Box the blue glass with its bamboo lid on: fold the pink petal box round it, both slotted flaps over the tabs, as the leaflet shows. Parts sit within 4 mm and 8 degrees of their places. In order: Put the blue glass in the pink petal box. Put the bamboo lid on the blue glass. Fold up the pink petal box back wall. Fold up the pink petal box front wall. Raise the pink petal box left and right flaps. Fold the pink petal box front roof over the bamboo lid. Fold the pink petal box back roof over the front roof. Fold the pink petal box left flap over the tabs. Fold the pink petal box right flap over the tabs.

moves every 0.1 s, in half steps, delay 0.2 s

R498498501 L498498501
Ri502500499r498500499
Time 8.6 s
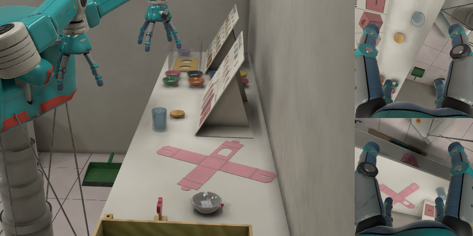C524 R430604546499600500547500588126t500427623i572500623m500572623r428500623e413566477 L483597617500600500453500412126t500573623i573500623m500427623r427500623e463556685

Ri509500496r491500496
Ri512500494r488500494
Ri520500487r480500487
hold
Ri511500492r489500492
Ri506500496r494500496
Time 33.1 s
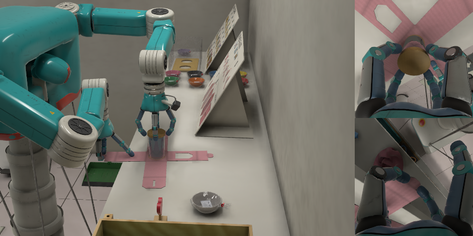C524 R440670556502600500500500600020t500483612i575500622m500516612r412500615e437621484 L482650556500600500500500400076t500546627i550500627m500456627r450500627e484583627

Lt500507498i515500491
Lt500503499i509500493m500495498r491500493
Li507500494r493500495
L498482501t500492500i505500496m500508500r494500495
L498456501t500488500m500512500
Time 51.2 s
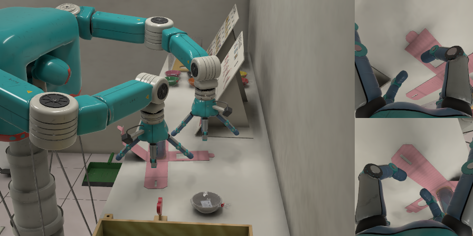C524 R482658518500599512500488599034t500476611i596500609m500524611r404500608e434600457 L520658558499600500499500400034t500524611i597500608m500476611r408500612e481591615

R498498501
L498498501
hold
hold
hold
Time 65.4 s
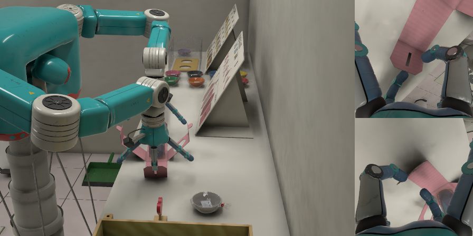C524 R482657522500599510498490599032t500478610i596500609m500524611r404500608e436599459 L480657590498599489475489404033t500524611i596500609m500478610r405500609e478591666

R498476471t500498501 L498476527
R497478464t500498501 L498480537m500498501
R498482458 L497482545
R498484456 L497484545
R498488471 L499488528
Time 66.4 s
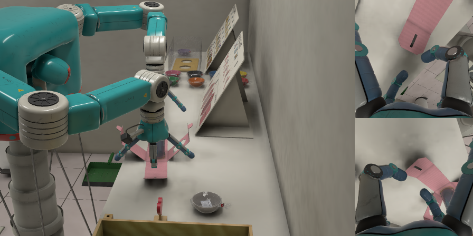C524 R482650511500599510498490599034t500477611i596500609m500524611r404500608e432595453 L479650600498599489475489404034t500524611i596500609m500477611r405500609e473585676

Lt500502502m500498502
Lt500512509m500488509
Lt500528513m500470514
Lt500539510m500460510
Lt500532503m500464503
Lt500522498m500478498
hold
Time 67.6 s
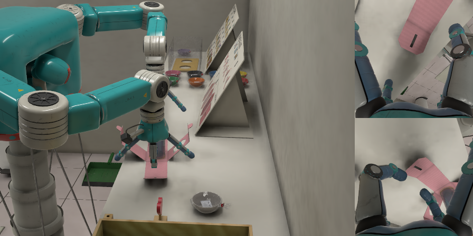C524 R482650511500599510496490599034t500477611i596500609m500524611r404500608e433594453 L479650600498599489473489404126t500573623i596500609m500428623r405500609e473585676

R482500445486432508500 L511464489477564480500e483482526
R482500445485432510500e494480489 L510468487478564482500
R484500447485432510500 L512474486476562483500
R484498447485432510500 L514478479474556483500
R482504448485434510500 L515486473469548484500
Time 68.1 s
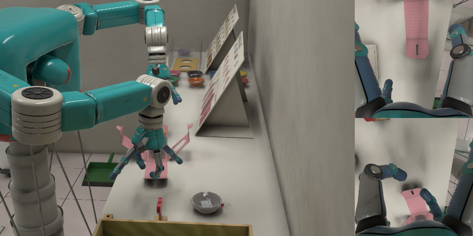C524 R478651496490599494439499580034t500477611i596500609m500524611r404500608e431591450 L483641596502595469423482439126t500573623i596500609m500428623r405500609e469580682

R488516459485446510500 L516498459462538487500
R492530473485462510500 L520510448454530490500
R497542492485480510500 L524518440451526490500
R498546504485494507500 L523522439451524490500
R499530506490500503500 L521522443453522492500
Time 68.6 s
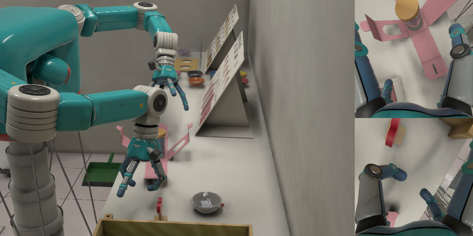C524 R475656484489596475409500542034t500477611i596500609m500524611r404500608e429589448 L489641585498579438405480478126t500573623i596500609m500428623r405500609e467586685

R500510503 L519518450458518492500
R498498501 L512508470475510494500
R497496500500500500500 L503502490492504496500
hold
hold
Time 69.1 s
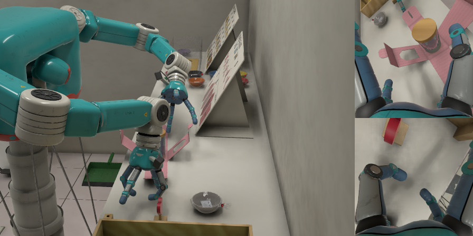C524 R475662485487594469409501541034t500477611i596500609m500524611r404500608e432593452 L494645573491555417401483499126t500573623i596500609m500428623r405500609e466606681

hold
hold
L493498475498502497500
L489500450495504497500
R500498500 L490500442495504497500
L488500449495504494500
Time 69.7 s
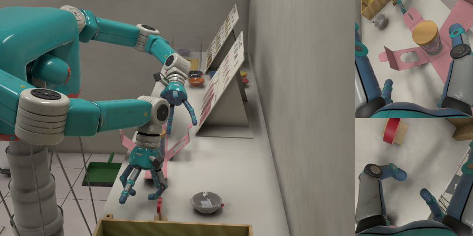C524 R475662485487594469409501541034t500477611i596500609m500524611r404500608e432592452 L493646569491554416401485501126t500573623i596500609m500428623r405500609e467607679

L472494471494504492500
L455486495491506492500
L445482508494508492500e493488521
L445480508498510491500
L445482505501510494500
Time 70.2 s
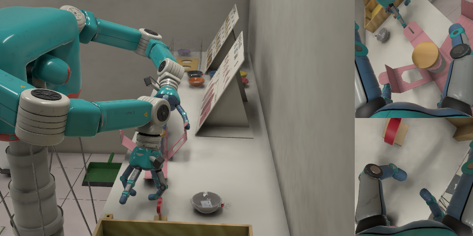C524 R475662485487594469409500541034t500477611i596500609m500524611r404500608e432593452 L486644561490549414401491506126t500573623i596500609m500428623r405500609e469610674

L445488505500508497500
L452496504499506496500
L464504503498502491500
L478512502497500480500
L490516500496500470500
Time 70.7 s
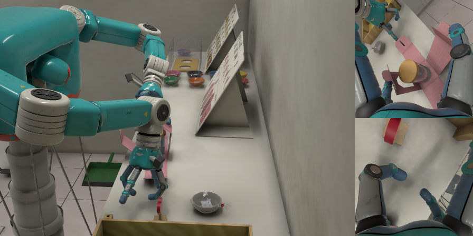C524 R475662485487594469409501541034t500477611i596500609m500524611r404500608e432593452 L472642562487550414401496513126t500573623i596500609m500428623r405500609e468606677

L495516497495496468500
L498512494493490475500
L505504491490484487500
L514498489488482501500
L528492491491486515500
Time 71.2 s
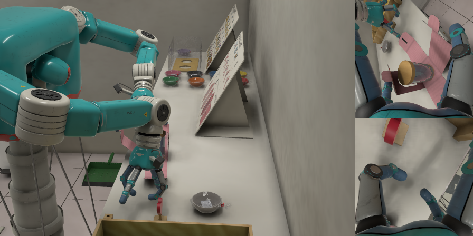C524 R475662485487594469409501541034t500477611i596500609m500524611r404500608e432593452 L471646561502547412402520508126t500573623i596500609m500427623r405500609e465613679

L542488495493492523500
L544490498491498525500
L538492500489500521500
L527494502493498513500
hold
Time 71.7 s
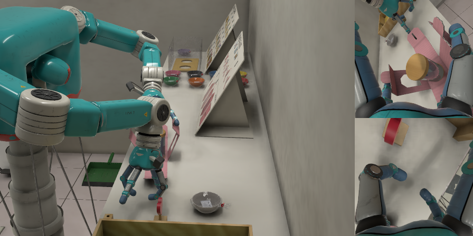C524 R475662485487594469409501541034t500477611i596500609m500524611r404500608e432593452 L480644559503540408400504499126t500573623i596500609m500427623r405500609e465613678

hold
hold
hold
hold
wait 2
Lt500497500m500503500
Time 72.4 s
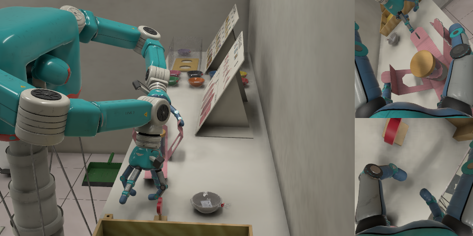C524 R475662485487594469409501541034t500477611i596500609m500524611r404500608e432593452 L483644559502538408400500498126t500573623i596500609m500427623r405500609e468609677

Lt500486504m500516504
Lt500470507m500519505
Lt500471505m500519504
Lt500470501m500519502
Lt500470498m500519501
Lt500473495m500519500
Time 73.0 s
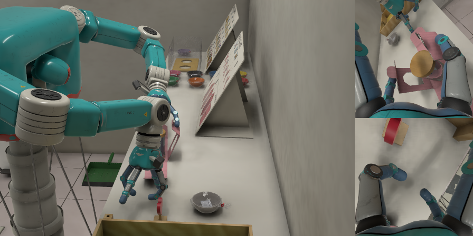C524 R475662485487594469409501541034t500477611i596500609m500524611r404500608e432593452 L483644559502538408400500498090t500548629i596500609m500444627r405500609e468609677

Lt500484495m500519498
Lt500502497m500518497
Lt500511497m500518495
Lt500510497m500516495
Lt500510496m500510496
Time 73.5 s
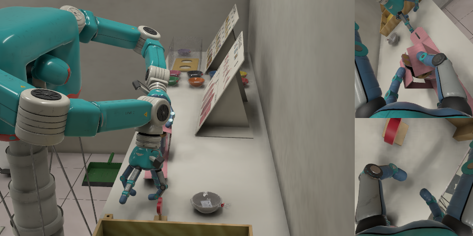C524 R475662485487594469409501541034t500477611i596500609m500524611r404500608e432593452 L483644559502538408400500498032t500517625i596500609m500471627r405500609e468609677

Lt500509495m500501497
Lt500505499m500492499
Lt500497502m500492499
L498496501t500498504m500501502
L500490500497500500500t500493503m500508502
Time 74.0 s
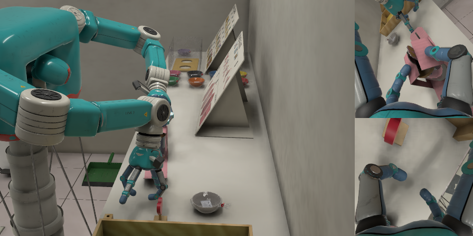C524 R475662485487594469409501541034t500477611i596500609m500524611r404500608e432593452 L483644559502538408400500498036t500532619i596500609m500483621r405500609e468609677

L500488500t500496501
L500490500t500489497i498500501m500512494r501500500
Lt500480492i495500504m500524485r503500502
Lt500484494i495500504m500517489r506500505
Lt500492497i495500504m500510495r505500504
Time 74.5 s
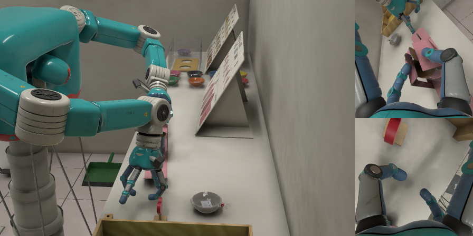C524 R475662485487594469409501541034t500477611i596500609m500524611r404500608e432593452 L483643559502537407400500497023t500524623i595500609m500487622r405500610e468608678

L497498500t500496499i495500504m500504499r504500503
L497500500i494500504m500505499r503500502
L497502500t500494498i494500504m500506498r503500502
L500506500t500493497i494500504m500507497
L500508500t500493498i494500503m500506498r502500501
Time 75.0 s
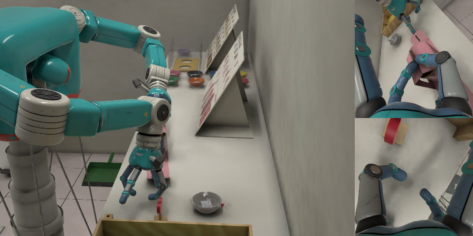C524 R475662485487594469409501541034t500477611i596500609m500524611r404500608e432593452 L483643559502537407400500498000t500513619i588500615m500500616r413500616e468608678

L497508500t500495499i494500503m500504499r502500501
L498508501i494500503r502500501
L500508500t500496498i495500503m500503499r503500502
Lt500497499m500502500r503500502
Lt500498499i499500500m500501500r502500501
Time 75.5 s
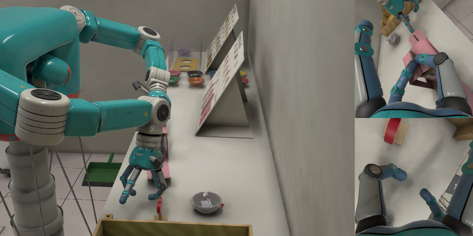C524 R475662485487594469409501541034t500477611i596500609m500524611r404500608e432593452 L483645559502537407400500498000t500512621i579500620m500499618r417500618e467609677

Lt500499500i503500498m500500501r498500499
Lt500501500i506500497m500499501r497500498
Lt500501501i508500496m500498501r495500497
Lt500501501i508500496r494500496
Lt500501501i508500495r494500496
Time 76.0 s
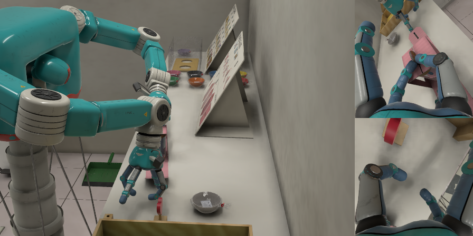C524 R475662485487594469409501541034t500477611i596500609m500524611r404500608e432593452 L483646559502537407400500498001t500512621i579500620m500498620r417500619e467610677

Lt500496498m500504498r494500495
Lt500491495i500500499m500511493r497500498
Lt500488494i496500503m500515490r501500500
Li494500504r502500502
Li494500503r503500502
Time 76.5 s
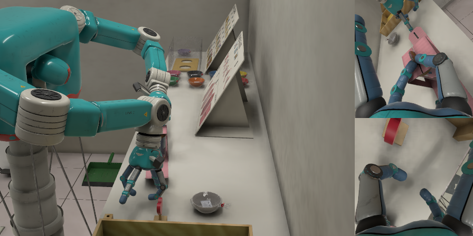C524 R475662485487594469409501541034t500477611i596500609m500524611r404500608e432593452 L483646559502537407400500498000t500511621i588500615m500498620r411500614e467610677

Li495500503m500514491r506500504
Li495500502m500514490
Li495500503
hold
R502494509502498499500 Li497500501m500514490r502500501
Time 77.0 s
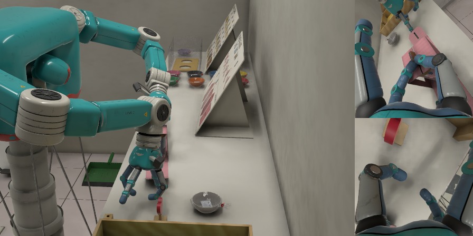C524 R475662485487594469409501541034t500477611i596500609m500524611r404500608e432593452 L483646559502537407400500498000t500510621i579500620m500499620r417500618e467610677

R508488519502496499500
R509474524504496499500
R503460520508496497500 Lr502500501
R502452522512492496500
R506446531518484494500
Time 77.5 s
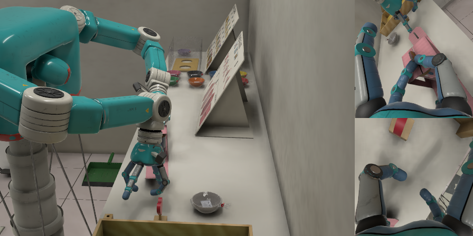C524 R477659488488595470408500539034t500477611i596500609m500524611r404500609e434592454 L483646559502537407400500498000t500510621i575500622m500499620r419500620e467610677

R512448541519478492500
R516454546522474493500 Lr502500501
R517462550523474494500
R518472552526474495500e504496505
R519480556526474497500e509500511
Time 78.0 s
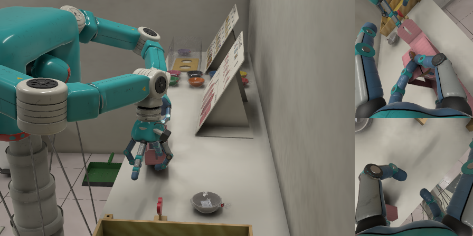C524 R480646499497599487402500522034t500477611i596500609m500524611r404500609e433586452 L483646559502537407400500498000t500510621i575500622m500499620r421500621e467610677

R519486559523474497500
R514494563523478497500
R511498563524484499500
R504504560520490500500
R499508557518496501500
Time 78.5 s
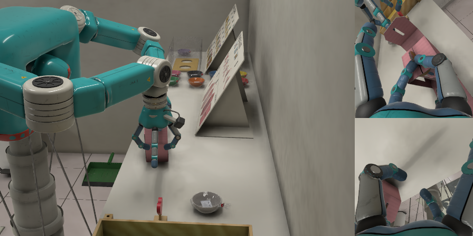C524 R485643514500600507400500501034t500477611i596500609m500524611r404500609e436588456 L483646559502537407400500498000t500510621i575500622m500499620r422500621e467610677

R498510550517498499500
R499510541514500499500
R498506527510500500500
R499502511
hold
